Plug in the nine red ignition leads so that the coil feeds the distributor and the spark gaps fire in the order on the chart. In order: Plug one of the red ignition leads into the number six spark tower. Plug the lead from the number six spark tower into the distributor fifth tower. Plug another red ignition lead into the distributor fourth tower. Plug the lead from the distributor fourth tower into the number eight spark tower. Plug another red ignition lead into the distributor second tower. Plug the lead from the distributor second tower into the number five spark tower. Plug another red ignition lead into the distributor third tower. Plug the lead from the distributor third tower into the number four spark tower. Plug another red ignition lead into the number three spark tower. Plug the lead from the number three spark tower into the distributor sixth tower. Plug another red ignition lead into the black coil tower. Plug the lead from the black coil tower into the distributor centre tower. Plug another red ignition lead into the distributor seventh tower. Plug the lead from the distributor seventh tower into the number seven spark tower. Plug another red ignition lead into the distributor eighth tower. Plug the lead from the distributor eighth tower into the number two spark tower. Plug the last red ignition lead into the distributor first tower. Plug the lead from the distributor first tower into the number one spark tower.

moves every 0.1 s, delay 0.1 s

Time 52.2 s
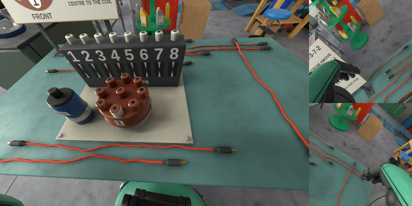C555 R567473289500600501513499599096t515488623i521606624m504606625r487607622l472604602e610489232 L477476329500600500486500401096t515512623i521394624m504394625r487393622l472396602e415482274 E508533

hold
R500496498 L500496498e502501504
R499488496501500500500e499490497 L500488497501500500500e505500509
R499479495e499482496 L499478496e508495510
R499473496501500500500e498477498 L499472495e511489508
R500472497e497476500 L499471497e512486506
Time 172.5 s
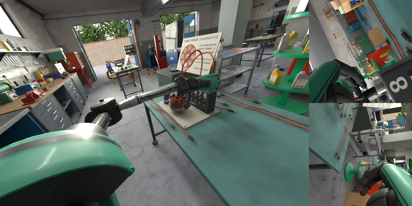C529 R627525209561578512491492599024t515527624i524566626m506566626r490541565l478539559e589562145 L567561387544526586411500546014t515466625i523434625m506441626r490460566l479461559e443551336 E551522

Lt501485495i500505498m500505497r500500499l500500499
L500501500498500500500t502475491i499511497m500509495r500500497l500500497
L500503500497500499500t504468486i498514495m499514493l501500497
L500505500496500499500t504467484i498512496m499516492r500500497
L500508501495500499500m499517491r500500497l501499498
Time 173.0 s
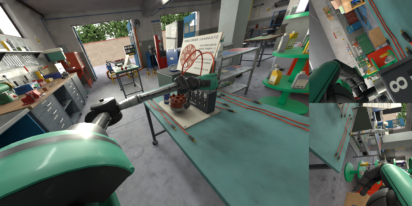C529 R627525209561578512491492599024t515527624i524566626m506566626r490541565l478539559e590562145 L567562387545527585411501546007t515463624i523439624m506442625r490460563l479461557e443551336 E551522

L501510501494500498500i499511496l501500498
L500513501493500499500t505468484r500500497l500500498
L500516502493500500500t505467484i499511496r500500497l500500498
L500518502494500500500
L500518502495500501500r500499498l500499498
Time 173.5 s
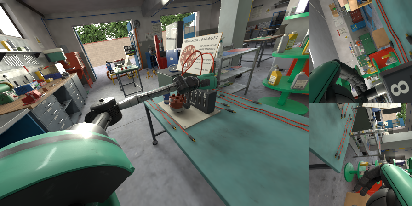C529 R627525209562578512491491599024t515527624i524566626m506566626r490541565l478539559e590562145 L567562388546531583411508546006t513462624i523441624m510441625r491460560l479460554e444551337 E551522

hold
hold
L501514501502500504500m495519491r499499499l500499499
L501510500506500505500
L502505500508500505500
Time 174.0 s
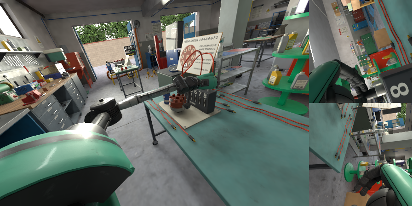C529 R627525209562578512491491599024t515527624i524566626m506566626r490541565l478539559e590562145 L567562388547533582412511545006t512462624i523442624m509441626r491459558l479459552e443551337 E551522

L502498500508500504500r500499499
L502497500506500503500
hold
hold
hold
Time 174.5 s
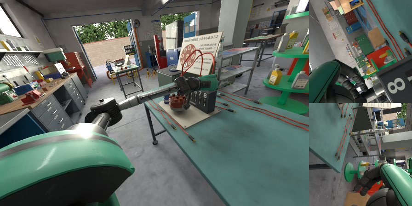C529 R627525209561578512491492599024t515527624i524566626m506566626r490541565l478539559e590562144 L567562387544526586411500546005t511463624i523442623m500443625r490458556l478458551e443552336 E551522

L501497500
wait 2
Lt508470486i498508497m505515492r500499500
Lt506484493i499502499m505508495r500501502l500501501
Lt504502499i500496501m504498498r500502506l501502505
Lt502508500i501494502m501493499l501502507
Lt502509501i501494502m501493500
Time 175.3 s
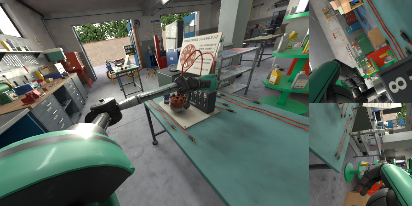C529 R627525209561578512491492599024t515527624i524566626m506566626r490541565l478539559e590562144 L567562387544526586411500546008t513464624i523440624m505442625r490459559l478460553e443551336 E551522

Lt502507501m501494501r500500502l500501504
Lt501503500i500499500m501498500r500500502l500500502
Lt500499500r500500502
L497498495r500500502
L492494484499500502500r500500502
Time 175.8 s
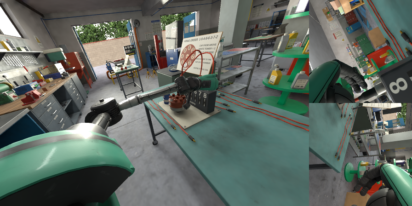C529 R627525209561578512491492599024t515527624i524566626m506566626r490541565l478539559e589562144 L567562387545526586411500546022t516472624i524435625m506435625r490460564l479461560e443551336 E551522

L485485472497498504500
L478476463494494506500
L472469461492490508500t500502500i500499500m500499500
L468465466490486510500
L463463473489484511500i500499500
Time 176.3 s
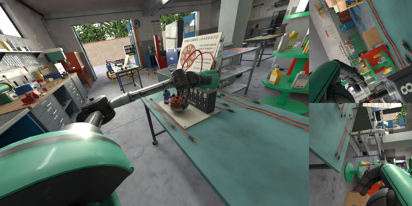C529 R627525209561578512491492599024t515527624i524566626m506566626r490541565l478539559e589562145 L558553372536535587408496540021t515471624i524435625m507435625r490460566l479461560e436547335 E551522

L458463478488483511500
L455465482489483510500
L452466485489484509500
L450468488489486508500e495484498
L449470489490487507500
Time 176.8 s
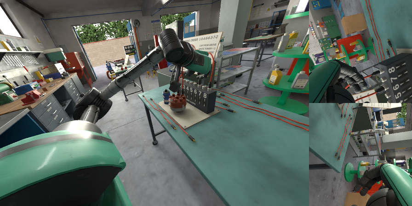C529 R627525209561578512491492599024t515527624i524566626m506566626r490541565l478539559e589562144 L534535361503555583402484514024t515473624i524434625m507434625r490460566l479461560e436540335 E551522

L455475491492489506500
L466483493494492505500
L480490497496495503500
L492495499
hold
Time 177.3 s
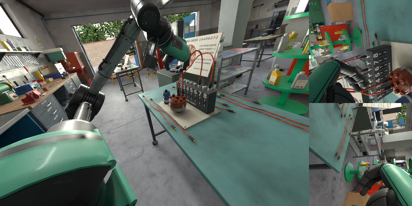C529 R627525209561578512491492599024t515527624i524566626m506566626r490541565l478539559e589562145 L514525357485564575403476501024t515473624i524434625m507434625r490460566l479461560e432535334 E551522

L500500500
hold
B500501500
B500503499
B500507498
B500511497
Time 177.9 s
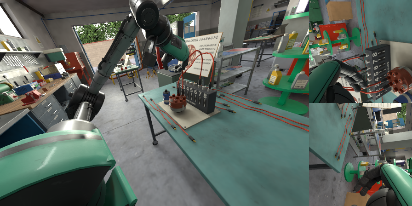C529 R627526209561578512491492599024t515527624i524566626m506566626r490541565l478539559e589562145 L513525357484564575403475501024t515473624i524434625m507434625r490460566l479461560e432535334 E551522

B500515496
B501518495
B501522494
B500525494
B500529493
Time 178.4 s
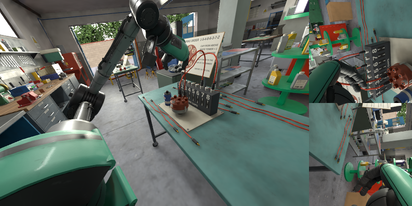C529 R627526209561578512491492599024t515527624i524566626m506566626r490541565l478539559e589562145 L514525357484564575403475501024t515473624i524434625m507434625r490460566l479461560e432535334 E551522

B501532491
B501536490
B501539490
B501543489
B501545488
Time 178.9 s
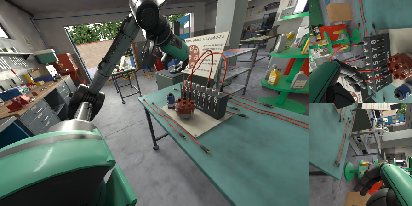C529 R627526209561578512491492599024t515527624i524566626m506566626r490541565l478539559e589562145 L514525357484564575403475501024t515473624i524434625m507434625r490460566l479461560e432535334 E551522

B501548487
B502551486
B502554486
B502556485
B501558485
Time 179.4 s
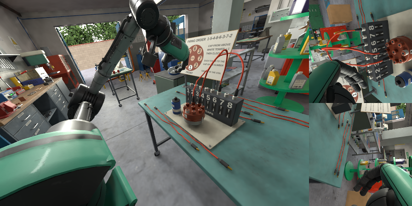C529 R627526209561578512491491599024t515527624i524566626m506566626r490541565l478539559e587562147 L514525357484564575403475501024t515473624i524434625m507434625r490460566l479461560e431535337 E551522

B502561484
B502563484
B502564483
B502565482
B502567482
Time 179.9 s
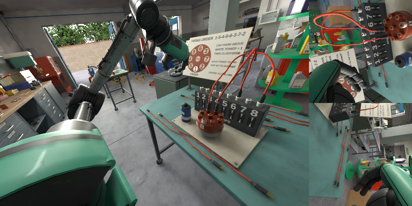C529 R627525209561578512491492599024t515527624i524566626m506566626r490541565l478539559e589562145 L514525357484564575403475501024t515473624i524434625m507434625r490460566l479461560e432535334 E551522

B502569482
B502570482
B502571481
B502571481
B503571481
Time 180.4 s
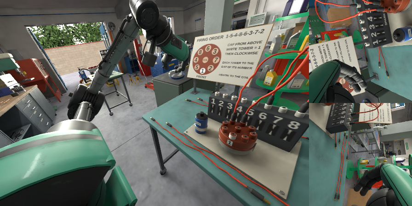C529 R627525209561578512491492599024t515527624i524566626m506566626r490541565l478539559e589562145 L514525357484564575403475501024t515473624i524434625m507434625r490460566l479461560e432535334 E551522

B503572481
B502572481
B502572481
B502571481
B502571481
